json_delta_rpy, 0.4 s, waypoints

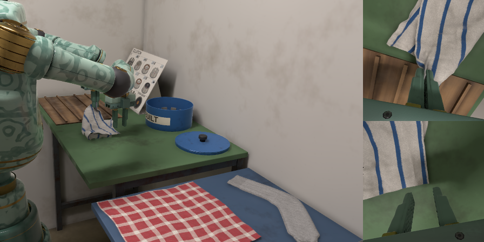R 455 100 55, -2 0 -100, 98 21 -2, 30. L 413 297 82, 0 0 -100, -99 -15 0, 2. Base. Camera 3 -1179 537, 47 82 -32, 88 -48 7

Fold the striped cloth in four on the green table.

{"right": {"position": {"x": 1.1, "y": 25.5, "z": -36.8}, "rotation": {"roll": -0.3, "pitch": 1.1, "yaw": -5.5}}, "left": {"position": {"x": 0.1, "y": 0.0, "z": 0.0}, "rotation": {"roll": 0.0, "pitch": 0.0, "yaw": 0.1}, "grip": 0.00}}
